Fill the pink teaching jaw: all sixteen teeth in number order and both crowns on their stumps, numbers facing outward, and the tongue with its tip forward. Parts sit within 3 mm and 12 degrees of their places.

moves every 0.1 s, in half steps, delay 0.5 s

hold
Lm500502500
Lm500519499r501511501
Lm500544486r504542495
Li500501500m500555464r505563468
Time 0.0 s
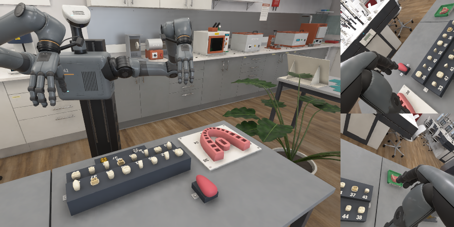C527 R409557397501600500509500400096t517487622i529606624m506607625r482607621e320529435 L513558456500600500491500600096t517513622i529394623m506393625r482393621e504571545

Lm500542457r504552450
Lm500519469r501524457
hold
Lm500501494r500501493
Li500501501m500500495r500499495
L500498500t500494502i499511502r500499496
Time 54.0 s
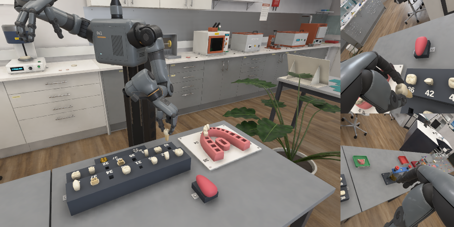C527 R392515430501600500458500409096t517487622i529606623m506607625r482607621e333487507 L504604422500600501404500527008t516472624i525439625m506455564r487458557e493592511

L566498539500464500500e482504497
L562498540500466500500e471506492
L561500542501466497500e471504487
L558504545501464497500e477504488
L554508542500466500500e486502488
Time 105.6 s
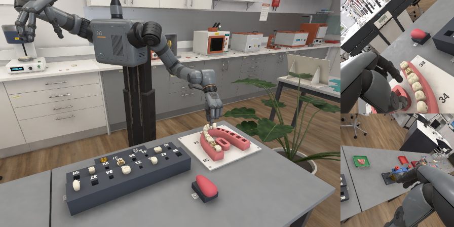C527 R392515430500600500458500409096t517487622i529606623m506607625r482607621e333487507 L548611451500600490470509595018t517477624i526430625m506457575r487460567e508575559

L425500424500492500500
L425498426502492499500
L421498428502492499500
L420498430500492500500
L418500431501492502500
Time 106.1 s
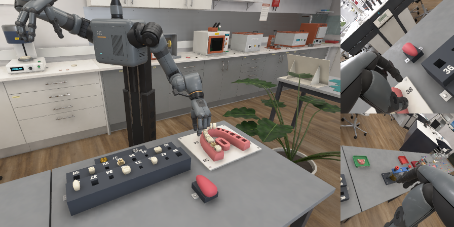C527 R392515430500600500458500409096t517487622i529606623m506607625r482607621e333487507 L529611428501600493463507593018t517478624i526430625m506457575r487460567e506585538

L416500434503492501500
L415498437502492499500
L413498438502490499500e459498429
L411500442503490501500
L410500445501490502500
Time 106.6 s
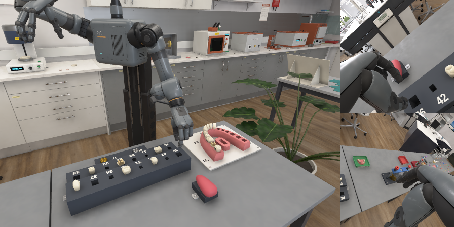C527 R392515430500600500458500409096t517487622i529606623m506607625r482607621e333487507 L508611407501600494456506590018t517478624i526430625m506457575r487460567e497591516

L407498447500490500500
L406498450500490500500
L404498453501490502500
L403500456503490501500e462468437
L404500458503490501500e464462437
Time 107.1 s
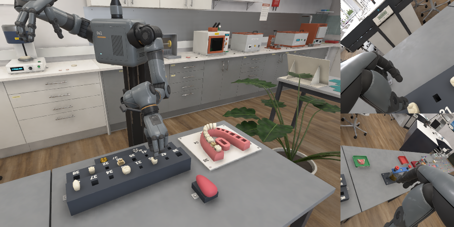C527 R392515430500600500458500409096t517487622i529606623m506607625r482607621e333487507 L484611390502600497448503585018t517478624i526430625m506457575r487460567e484590496

L406500461501490502500e449458442
L401500464501490502500e448452445
L401500469501490502500e446446446
L416504474501490502500e451448455
L432510481501492502500e456452466
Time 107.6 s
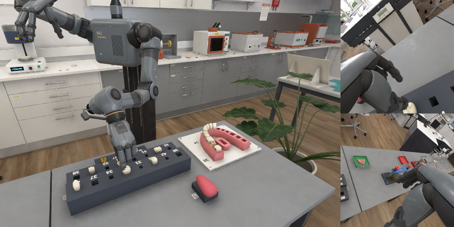C527 R391515430500600500458500409096t517487622i529606623m506607625r482607621e333487507 L457611376502600499439502580018t517478624i526430625m506457575r487460567e470582478

L457514487501494502500e466466479
L473516493
L487512498
hold
hold
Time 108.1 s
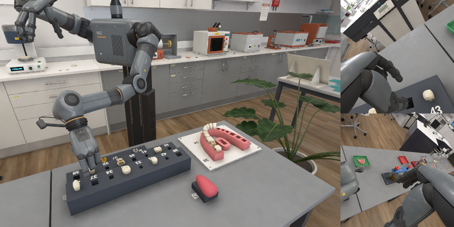C527 R391515430500600500458500409096t517487622i529606623m506607625r482607621e333487507 L432612367501600501432500573018t517478624i526430625m506457575r487460567e456568465

hold
hold
L500514500
L501530502
L501536502
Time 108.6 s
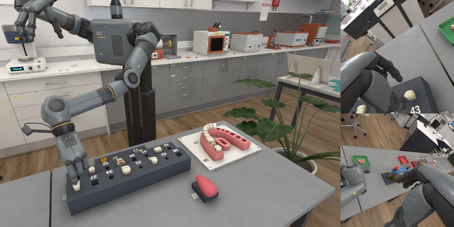C527 R392515430500600500458500409096t517487622i529606623m506607625r482607621e333487507 L427615366500600501431499572018t517478624i526430625m506457575r487460567e452565463

L500534500t500496500i500504500
L499528498t500493500i499506500
L500520500
L501510502t500495500i499506500
Lt500500499i499506500
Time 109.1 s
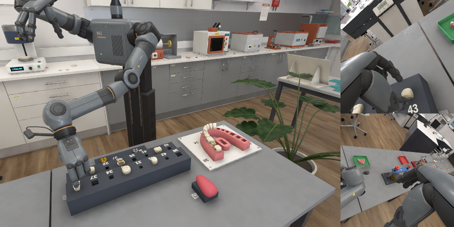C527 R392515430500600500458500409096t517487622i529606623m506607625r482607621e333487507 L427620366500600501431499572018t517478624i526430625m506457575r487460567e452565463

L500500500t500501500i499506500
Lt501497499i500503499
Lt501492499i500505498m500500499r500500499
Lt501488497i499508496m500500497r500500497
hold
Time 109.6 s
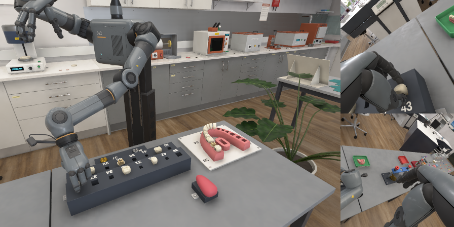C527 R392515430501600500458500409096t517487622i529606623m506607625r482607621e333487507 L427625366500600501431499572008t517472624i525438625m506457575r487460567e451565463

Lt501494499i500505499m500500497r500500497
L500490500t502496499m500500497r500500497
L500472500m500500497r500500497
L503450501m500500497r500499498
L504428502t501495499
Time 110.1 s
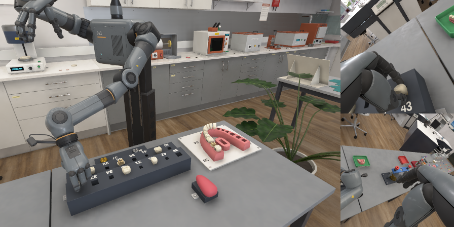C527 R392515430501600500458500409096t517487622i529606623m506607625r482607621e333487507 L427625366500600501431499572006t516470623i525439625m506456572r487460564e451564463

L523424507500504500500
L554434516500510500500t501494499i500506498r500499499
L584458526502514499500t501493498i499507497m500499499r500499498
L599480531502518499500t501492498i499508497m500499498
L602494534500520500500t501491498i499509497m500500497r500499498
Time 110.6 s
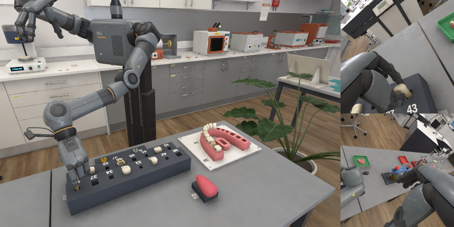C527 R392515430501600500458500409096t517487622i529606623m506607625r482607621e333487507 L427615366500600501431499572007t517471623i525439625m506456568r487459561e453566464

L600500537500518500500t502490498i499510497m500500497r500499498e586538548
L597500539500518500500
L596500542500518500500m500499499
L598500546502518499500r500500499
L596500547502518499500
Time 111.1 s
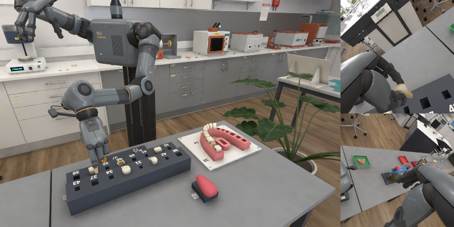C527 R392515430501600500458500409096t517487622i529606623m506607625r482607621e333487507 L449604373500600501442499581007t516470623i525439625m506456566r487458559e472578472

L593500549500516500500
L592502552500516500500
L592502554500516500500
L591500557500516500500e561494573
L589500561500516500500e557490575
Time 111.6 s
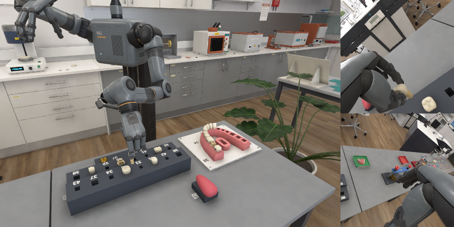C527 R392515430501600500458500409096t517487622i529606623m506607625r482607621e333487507 L476604385501600501457500590006t516470623i525439625m506455564r486457557e493585488

L587500562500516500500
L585500563500514500500
L584500566500514500500
L581502568500514500500
L580500570500514500500
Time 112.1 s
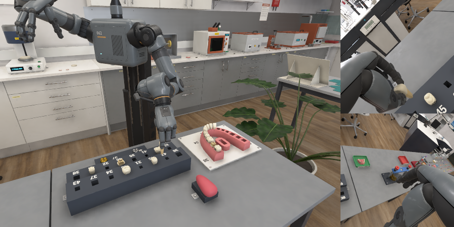C527 R392515430501600500458500409096t517487622i529606623m506607625r482607621e333487507 L501604401501600500472500596006t516470623i525439625m506455564r486457556e510585509

L579500572500514500500
L578502574500512500500t502493498i499508497
L575502576500512500500
L573500577502512499500t503491498i499510497
L571500578502512499500t502492498i499508497
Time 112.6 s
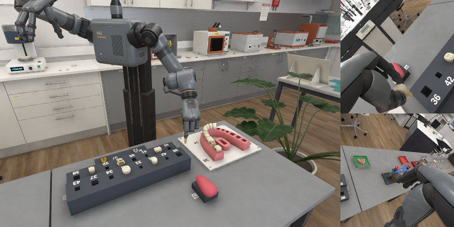C527 R392515430501600500458500409096t517487622i529606623m506607625r482607621e333487507 L524604419501600499486501599006t516470623i525439625m506455564r486457556e519579531

L569500579501512502500i499507498
L569500582501510502500t502496499i500505498m500500501r500500501
L567502583500510500500m500501502r500501502
L565504584500510500500m500501503r500501503e482488536
L562506582500510500500t501495499e475504525
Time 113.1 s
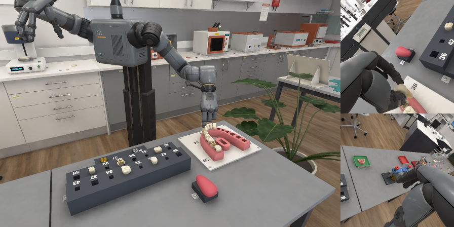C527 R392515430501600500458500409096t517487622i529606623m506607625r482607621e333487507 L545604441501600499498501600007t516470623i525439625m506455564r486457556e522570550

L549520569500508500500e482504516
L533538546502506499500
L517544525
L505538509m500500501
L501524502500500500500i500504499
